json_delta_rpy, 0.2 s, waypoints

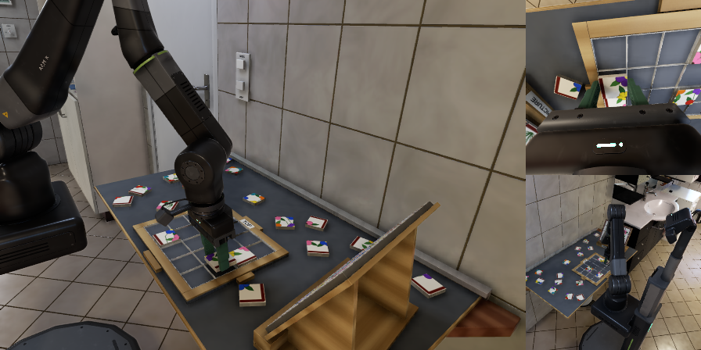R 379 -356 53, 13 0 -99, -2 100 0, 50. Base. Camera 98 -869 500, 56 72 -40, 80 -60 4

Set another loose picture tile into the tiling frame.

{"arm": {"position": {"x": -0.4, "y": -0.5, "z": -9.8}, "rotation": {"roll": -0.1, "pitch": -0.4, "yaw": 0.0}, "grip": 0.42}, "base": {"forward": 0.0, "left": 0.2, "turn_left": 0.0}}
